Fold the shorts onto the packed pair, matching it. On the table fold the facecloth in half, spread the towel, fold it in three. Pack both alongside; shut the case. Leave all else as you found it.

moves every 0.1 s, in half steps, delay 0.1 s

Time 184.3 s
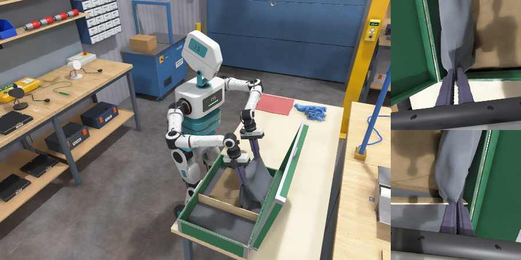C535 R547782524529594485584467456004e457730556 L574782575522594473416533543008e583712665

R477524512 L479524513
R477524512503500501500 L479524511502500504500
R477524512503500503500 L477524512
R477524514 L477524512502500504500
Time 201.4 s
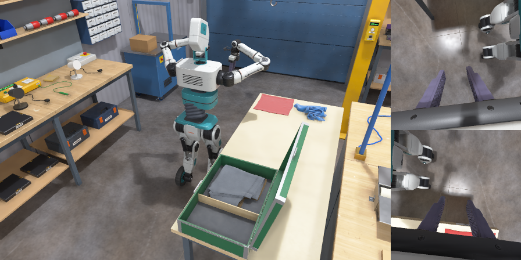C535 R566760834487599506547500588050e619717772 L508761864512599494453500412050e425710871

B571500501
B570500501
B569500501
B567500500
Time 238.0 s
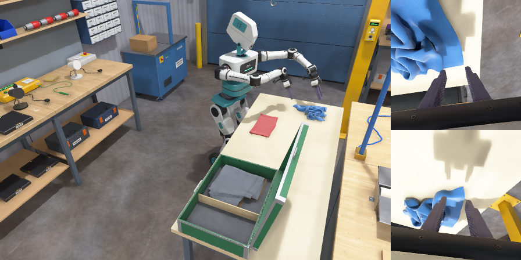C535 R693807798543590494514500599044e602745759 L752807791538590480547500588044e705740877

hold
hold
R515520500498498494500 L514520492
R532536500498494490500 L527538482
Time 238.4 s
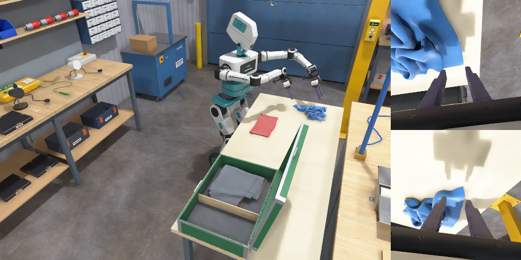C535 R694807798544590494514500599044e602745759 L752807791538590480547500588044e705740877

R539544501500494489500 L534546477
R537542500499494487500 L535542479499500498500
R535540501498494486500 L533540480
R535540501499494487500 L531540481
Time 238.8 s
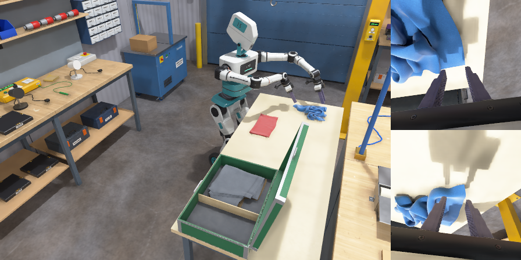C535 R702817798552585495510500600044e603751762 L760817787538590480547500588044e705744870

R526540500499496492500 L523540486
R513538501 L510538494
R507536501 L505536496
R506532500 L506534498
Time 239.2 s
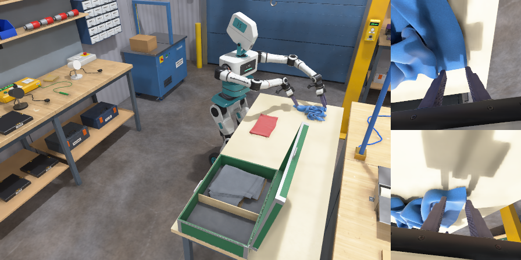C535 R706825798556583496507500600044e604757764 L763826784539590480547500588044e703749863

R504520498 L504522498
hold
hold
R500500500
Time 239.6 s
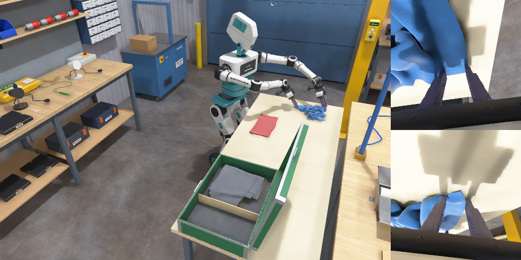C535 R707829798556583495508500600044e605759765 L764829784539590480547500588044e703752862

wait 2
R503502501 L500502500
R504506500 L502506499
R504508500 L504508498
R504508498
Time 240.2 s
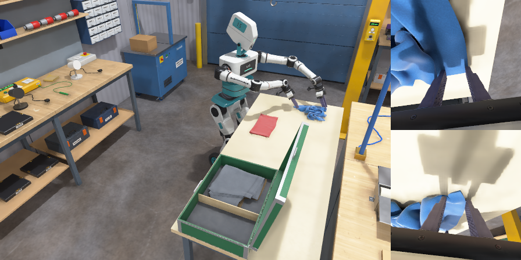C535 R708829798556583495508500600044e605760766 L764830784539590480547500588044e703752862

R504508498 L502508499
R504510498
hold
R502510499 L502508499
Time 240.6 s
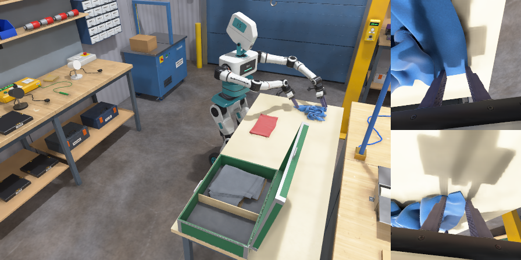C535 R708830798556583495508501600044e605760767 L764830784539590479547500588044e702752861

hold
hold
R502512499 L502510499
hold
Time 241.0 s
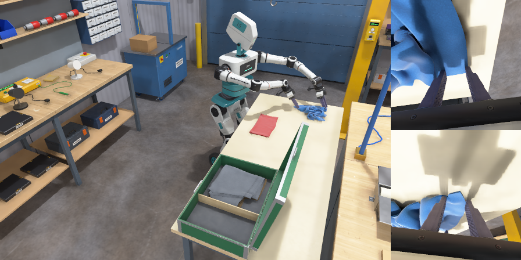C535 R708830798556582495508501600044e605760767 L764830784539590479547500588044e702753861

hold
R502512499503500501492 L500510500500502500492
hold
hold
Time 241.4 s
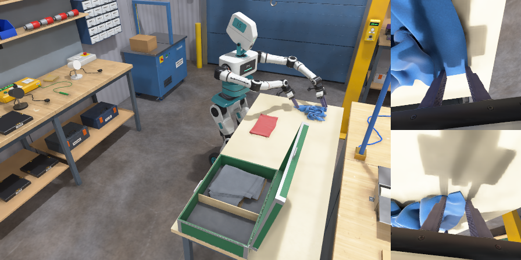C535 R708830798556582495508501600044e605760767 L764830784539589479548500588044e702753861

hold
R500510500503500501503 L503510501503500501503
R500512500
R501512502502500504497 L501512502501500502497
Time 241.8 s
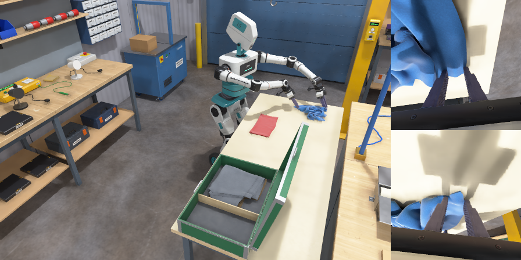C535 R708830798557582495508501600036e605760767 L765830783539590479548500588036e702753861

hold
R501512502503500501500 L501510502
hold
L501512502
